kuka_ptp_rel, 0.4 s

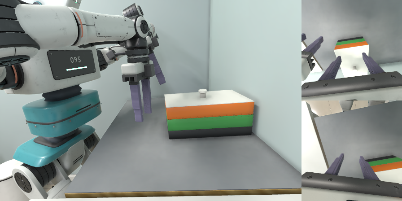R joints 102 17 -89 96 -78 94 -100, 420 -25 143, 0 0 -100, 0 100 0, 60. L joints 113 36 -85 116 -85 102 -82, 433 146 227, 32 12 -94, -33 95 0, 80. Torso joints 292. Base. Camera 633 -457 330, -37 88 -29, 93 37 -9

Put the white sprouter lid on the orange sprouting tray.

END
